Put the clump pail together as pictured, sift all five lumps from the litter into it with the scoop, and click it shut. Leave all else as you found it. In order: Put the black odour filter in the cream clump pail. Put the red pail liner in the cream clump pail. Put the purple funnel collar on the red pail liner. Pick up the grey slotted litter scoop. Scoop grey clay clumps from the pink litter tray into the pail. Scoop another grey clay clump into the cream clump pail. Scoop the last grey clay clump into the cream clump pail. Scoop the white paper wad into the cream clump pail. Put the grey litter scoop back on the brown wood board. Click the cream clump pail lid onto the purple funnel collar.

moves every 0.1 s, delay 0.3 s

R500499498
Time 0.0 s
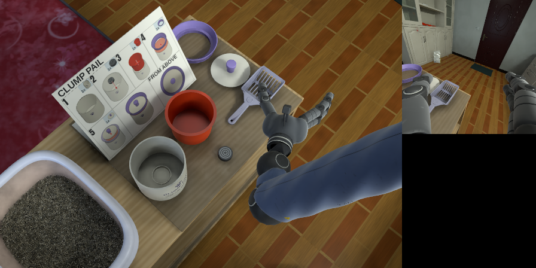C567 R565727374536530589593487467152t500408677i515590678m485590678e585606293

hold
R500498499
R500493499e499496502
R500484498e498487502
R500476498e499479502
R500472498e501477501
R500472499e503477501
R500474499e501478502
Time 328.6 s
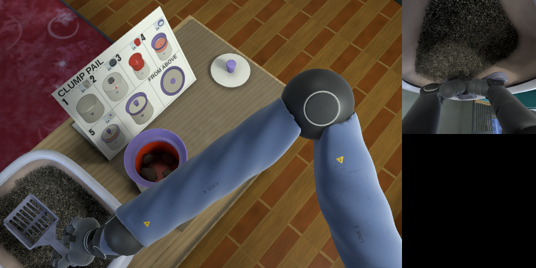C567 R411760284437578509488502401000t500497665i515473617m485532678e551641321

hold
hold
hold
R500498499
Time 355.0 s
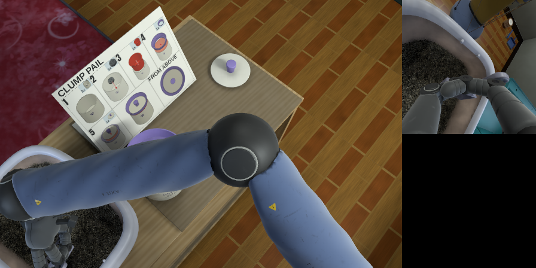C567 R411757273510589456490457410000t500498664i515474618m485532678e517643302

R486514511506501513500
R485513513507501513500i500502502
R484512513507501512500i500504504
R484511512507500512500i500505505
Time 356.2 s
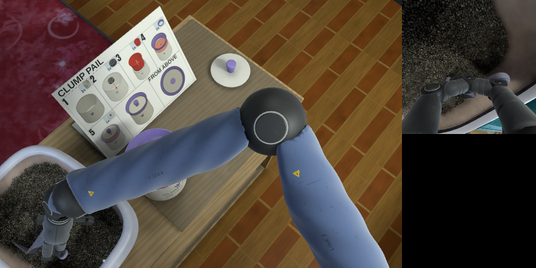C567 R398773287460590483506485401000t500498665i515477622m485533678e533649317

R516481504509505515500i500496494
R522477500507505512500i500495492e529489507
R525475496505505508500i500495492e527484503
R527475492503505505500i500496493e525483501
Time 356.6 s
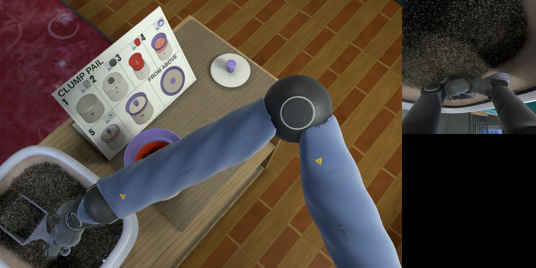C567 R400767290440580498502499400000t500498665i515477622m485533678e545647322

R528478488502504503500i500498497m500485496e523484499
R529481486501503501500i500499501e521486498
R529485483e519487498
R529487480e517488498
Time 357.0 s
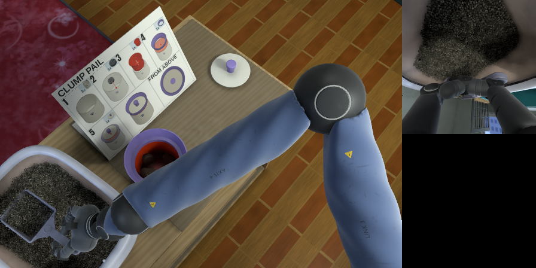C567 R411757288434575506495504400000t500497665i515473615m485532678e556639322

R529490477500500500500e515489497
R527491478e514491497
R517495486500500499500
R506497494
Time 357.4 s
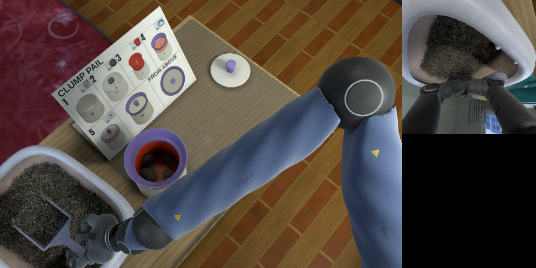C567 R422753281434575507494504400000t500497665i515472617m485532678e562634321

R499499498500500500500
R499499499
hold
hold
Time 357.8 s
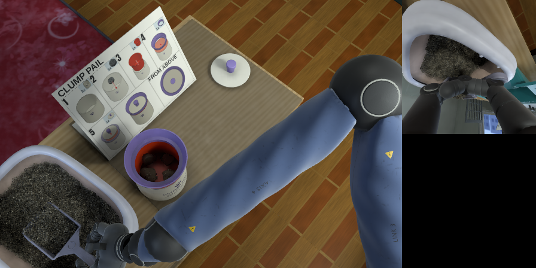C567 R428751277435576507494504400000t500497665i515472617m485532678e565630319

R499498497
R494498491
R492499488
R507499506e511504506
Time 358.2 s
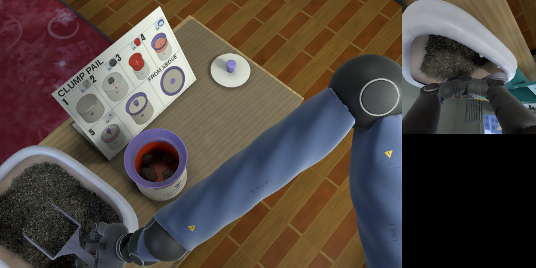C567 R428751276435576507494504400000t500497665i515472617m485532678e565630319

R520498524500500500500e532507514
R506497503498500498500e507502504
R484499472496500496500e470496488
R492500486496500494500e488499495
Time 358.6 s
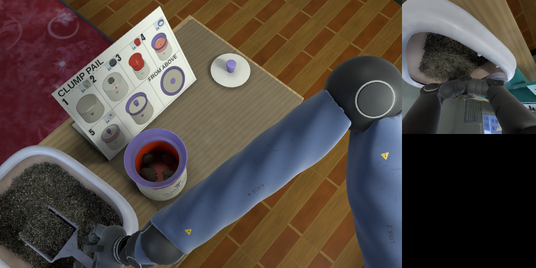C567 R430751279435576507494504400000t500497665i515472617m485532678e569631320

R516500519497500494500e526506512
R510497507496500496500e511504506
R487498476497500497500e473498490
R493500489e488501497
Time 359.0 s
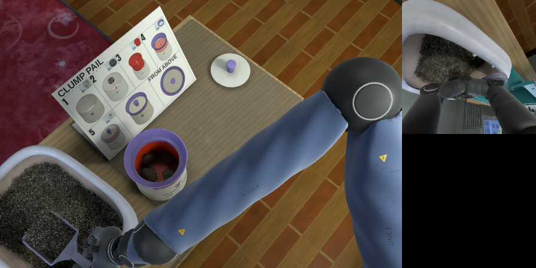C567 R428752275441581503493499400000t500497665i515472617m485532678e562629317

R515499522e528507513
R509497509e513505507
R485498475499500501500e473499490
R491500487e488501497
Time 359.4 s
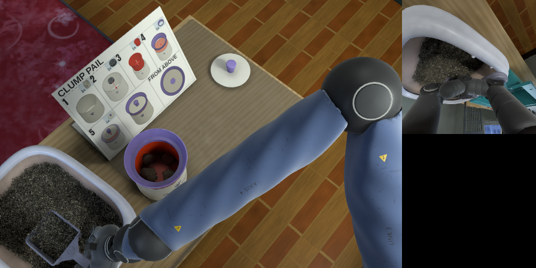C567 R429752275445583501493496400000t500497665i515472617m485532678e562629317

R515499522i500504504e529507513
R513497515i500506505
R490498482i500506504
R484500477i500506503
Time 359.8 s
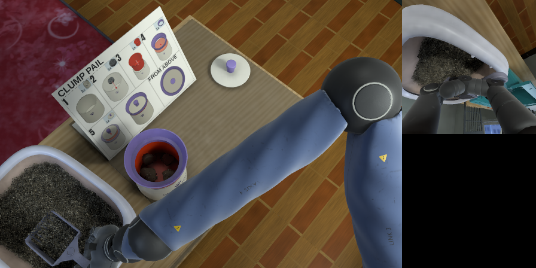C567 R430752277444583500493496400000t500497665i515473618m485532678e567630319

R497500497i500503501
R507498508i500499499
hold
R501498500
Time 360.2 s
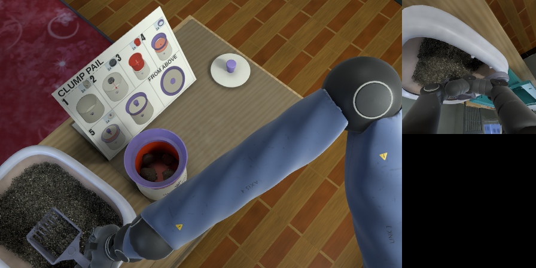C567 R428752273444583500493495400000t500497665i515479621m485532678e562630318

Re499498498
hold
hold
hold
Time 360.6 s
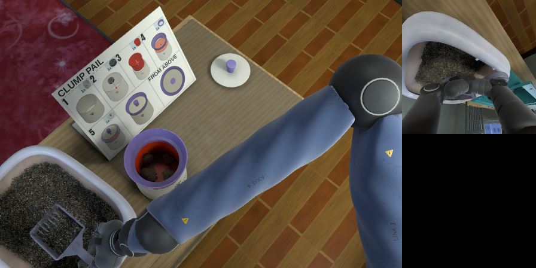C567 R430752276444583500494495400000t500497665i515477620m485532678e565630319

hold
hold
hold
hold
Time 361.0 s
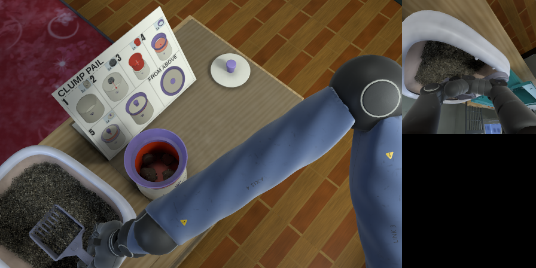C567 R429752276444583500494495400000t500497665i515477620m485532678e565629318

hold
hold
hold
hold
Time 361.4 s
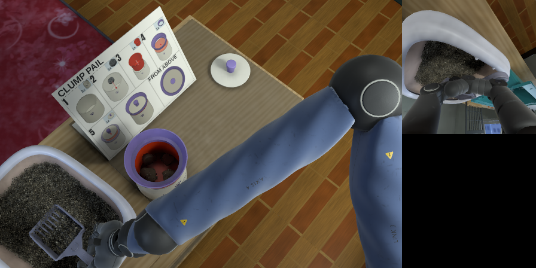C567 R429752276444583500494495400000t500497665i515477620m485532678e565629318

hold
hold
Ri500497499
Ri500495499
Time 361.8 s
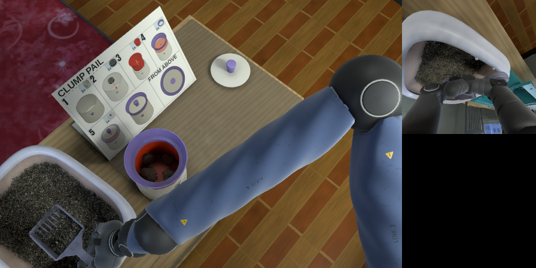C567 R429752276444583500494495400000t500497665i515477620m485532678e565629318

Ri500493498
Ri500494498
hold
R500499499500500499500i500500498
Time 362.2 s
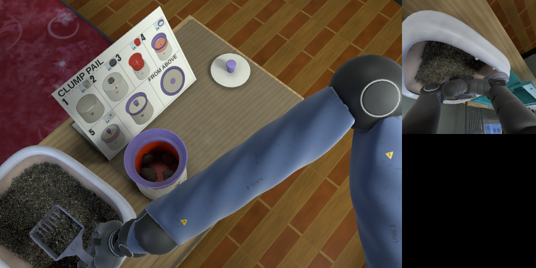C567 R429752276444583500494495400000t500497665i515474619m485532678e565629318

hold
hold
hold
hold
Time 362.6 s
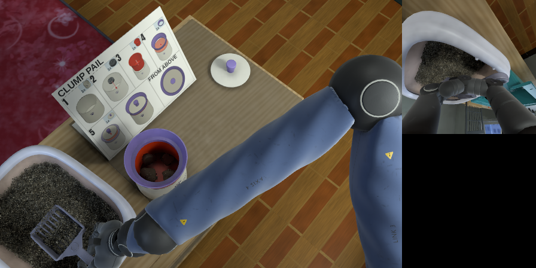C567 R429752276445583500493495400000t500497665i515472619m485532678e565629318

hold
hold
hold
hold
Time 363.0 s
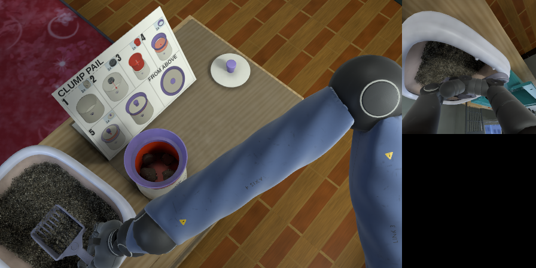C567 R429752276445583500493495400000t500497665i515472618m485532678e565629318

hold
hold
hold
hold
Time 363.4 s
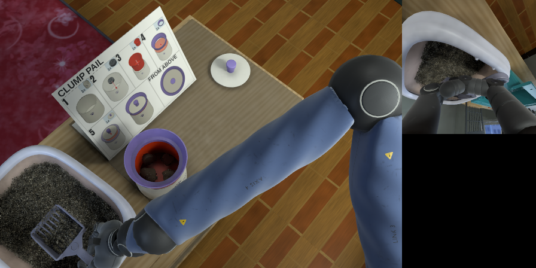C567 R429752276445583500493495400000t500497665i515472618m485532678e565629318

hold
hold
hold
hold
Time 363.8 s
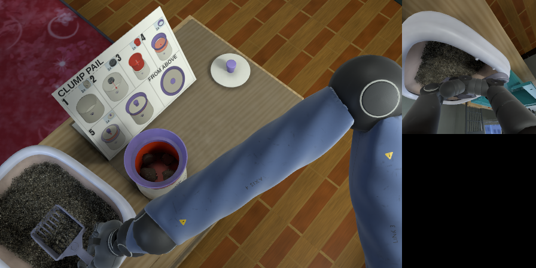C567 R429752276445583500494495400000t500497665i515472618m485532678e565629318

hold
hold
hold
hold
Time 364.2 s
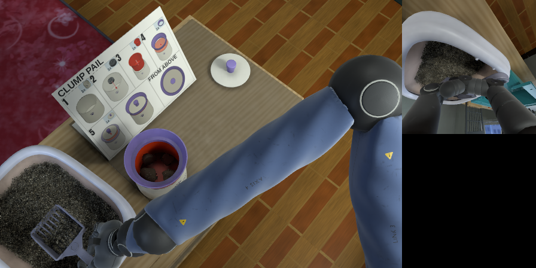C567 R429752276445583500494495400000t500497665i515472618m485532678e565629318

hold
hold
hold
hold
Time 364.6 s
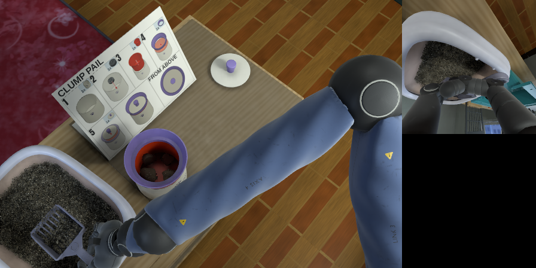C567 R429752276445583500494495400000t500497665i515472618m485532678e565629318

hold
hold
hold
hold
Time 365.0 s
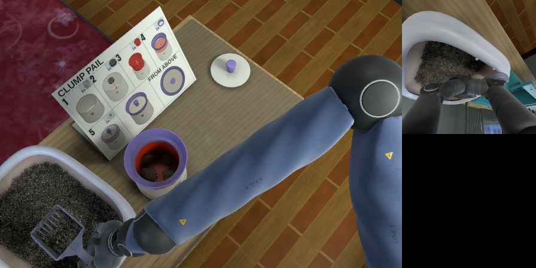C567 R429752276445583500493495400000t500497665i515472618m485532678e565629318

hold
hold
hold
R497493501496500494500
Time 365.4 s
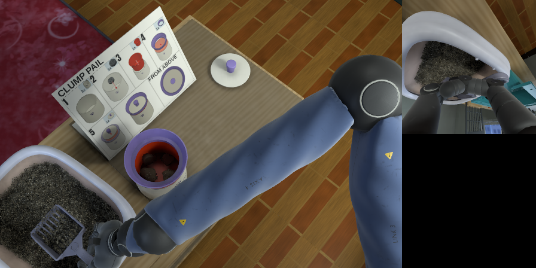C567 R429752276445583500494495400000t500497665i515472618m485532678e565629318

R494487504491500488500
R492484505489500485500i500504501
R493485505489501485500i500506502
R493485505489501485500i500507501e483501495
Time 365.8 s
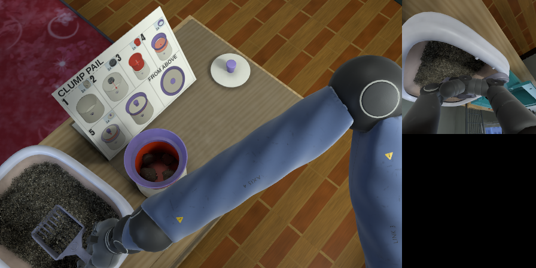C567 R428750277451587494493489401000t500497665i515472618m485532678e564629318

R493485506488501485500i500506502e480502494
R493485506488500485500i500503501
R493486506489500485500i500499501
R492486506489500484500
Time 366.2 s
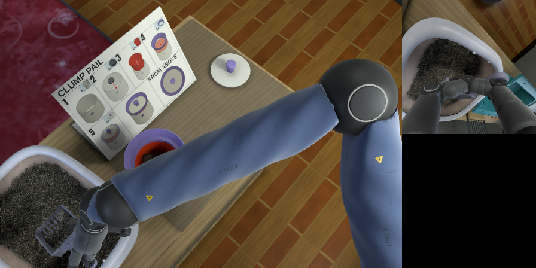C567 R426744279471593479488475404000t500497665i515478619m485532678e557629316

R492487505489501484500
R493488505489501485500
R493489505489500485500i500496499
R494492504490500486500i500493498
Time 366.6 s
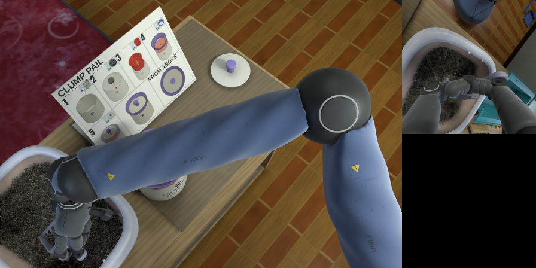C567 R424739282491593463480462410000t500497665i515478620m485532678e546631312

R493498503492500488500
R495510503495500493500i500494498
R496521502498500497500i500499499
R497528501500500500500i500502500
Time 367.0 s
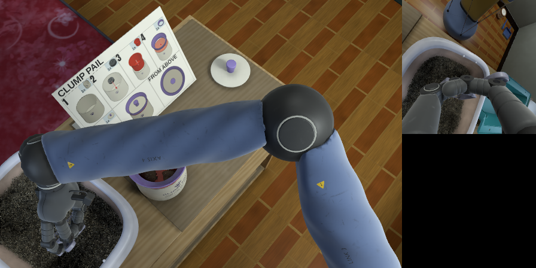C567 R421736284508586450471454416000t500497665i515472619m485532678e532633306

R497530500502500502500
R498528499504500505500e502513511
R498525499505501506500
R498523500506501507500
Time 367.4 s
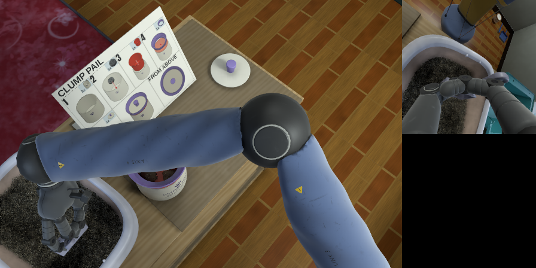C567 R420745285509585448471453417000t500497664i515473619m485532678e528638307

R497524501506500508500
R495523502508500510500
R492521504510501512500
R489518506511501514500
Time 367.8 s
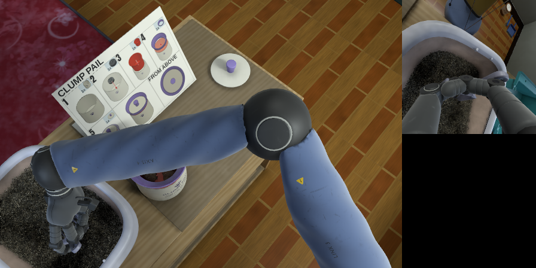C567 R419758285501590455475457413000t500498664i515474619m485532678e531643313

R488517507511500514500
R487515508510500513500
R488513507511501513500i500502500e508503506
R489510505511501515500i500503500e511500506
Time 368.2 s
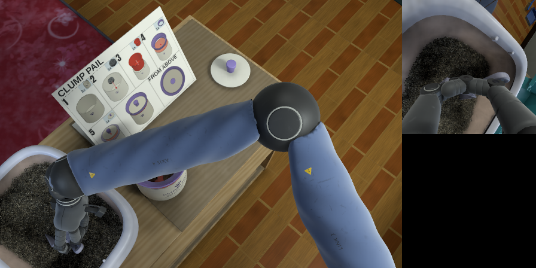C567 R415766288487594467481465408000t500498664i515474619m485532678e535645316

R491505504512501516500i500504500e514499507
R494501504513500516500i500504501
R496498502513500516500
R497495500512500516500i500502504
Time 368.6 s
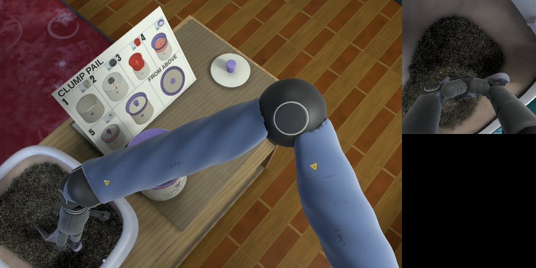C567 R410772292467593483487478403000t500498665i515475618m485532678e540646319

R499491499512500516500
R502485497512499516500e517494505
R506479494511499515500e518491503
R511474490508499511500e520488501
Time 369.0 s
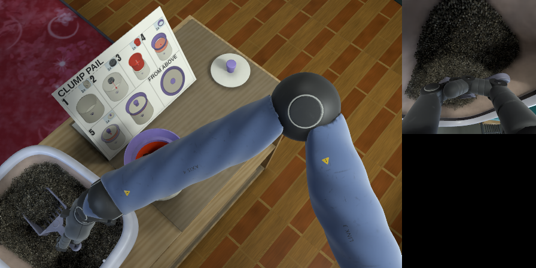C567 R408771293450587497490491401000t500498664i515477619m485533678e544645321

R514472486505499507500e519487499
R517473483503499504500i500496498e519486498
R520477481502499502500i500494497e518486498
R523483479501499501500i500493498e517487498
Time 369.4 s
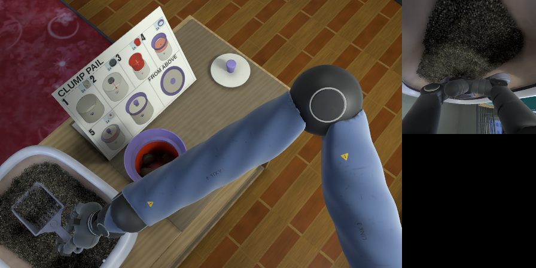C567 R411761290435576507492503400000t500498664i515477620m485533678e554638321

R526487478i500494498e517488498
R528490478i500498498e517490498
R527491479499500499500i500501498e515491498
R517494485
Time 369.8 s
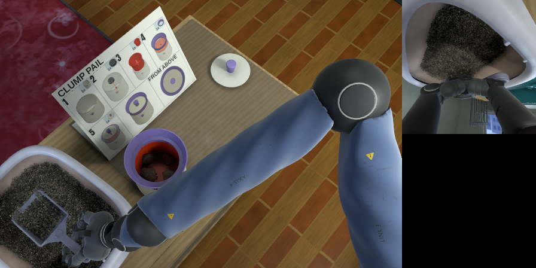C567 R419754283434575508493505400000t500498665i515472619m485532678e559633319

hold
R500500498
hold
hold
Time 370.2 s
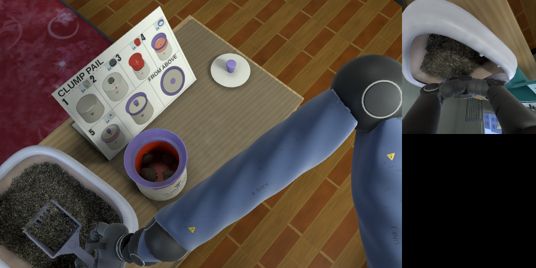C567 R428751276434575507493504400000t500497665i515472618m485532678e565628318

hold
hold
R493499489
R490499485
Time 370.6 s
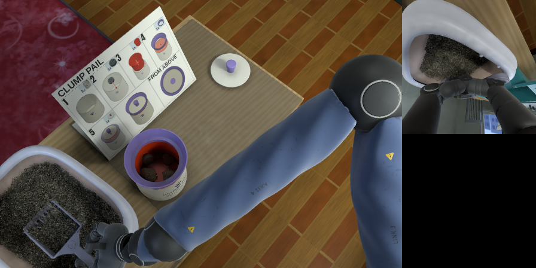C567 R428751277435575507493503400000t500497665i515473618m485532678e565628318

R506499506e511503505
R523498529500500499500e538508517
R509498506498500498500e510503505
R478499466497500496500e462494484
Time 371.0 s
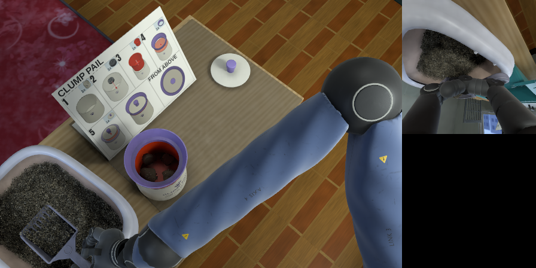C567 R427752275435576507493504400000t500497665i515473618m485532678e563628317

R482500472497500494500e472495488
R515500518497500494500e527505512
R529498534496500496500e542509520
R501498495496500497500i500503502e494502500
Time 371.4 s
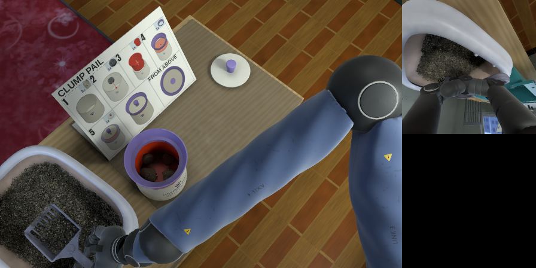C567 R425752271438578504494500400000t500498664i515473618m485532678e562627316

R474500461498499497500i500505502e457495483
R491501488i500506503e490500497
R524498532i500505502e541508518
R517497519i500502502e523507512
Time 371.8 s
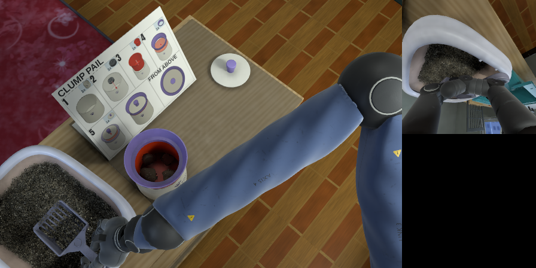C567 R427752273444583500494495400000t500498664i515475619m485532678e560627315

R481498471i500498500e466499487
R479500472500500499500e470498489
R512500518e525506512
R526498532e539509519
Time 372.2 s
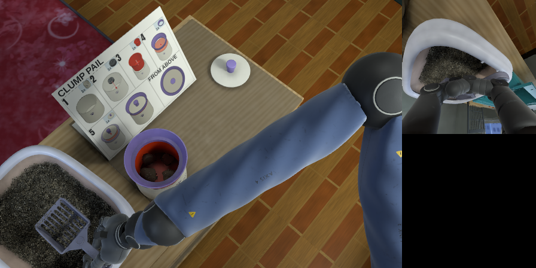C567 R431752277443582499494495400000t500498664i515479621m485532678e569628319

R499497493e492502499
R478499469
R487501484
R505499506
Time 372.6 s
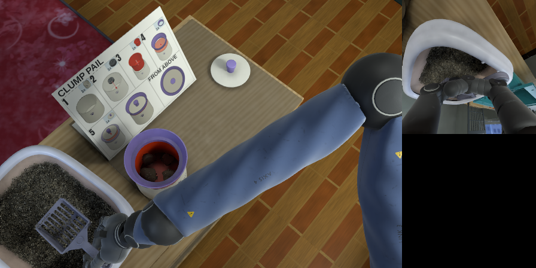C567 R431752277444583499494494400000t500498664i515476620m485532678e566628318

R511498510
hold
hold
hold
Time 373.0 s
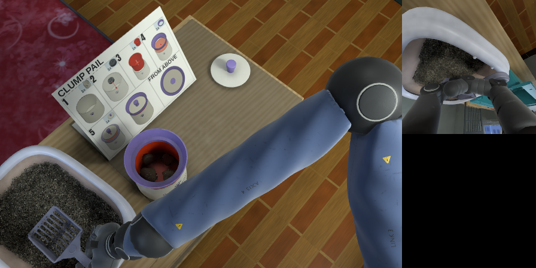C567 R430752276444583499494495400000t500498664i515476620m485532678e565628317

hold
hold
hold
hold
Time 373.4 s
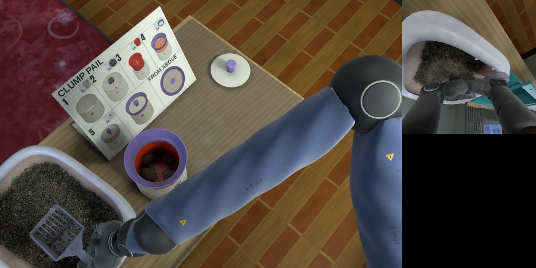C567 R429752275444583499494495400000t500498664i515476620m485532678e564628317

R499498498
Ri500497498
Ri500496497
Ri500495496
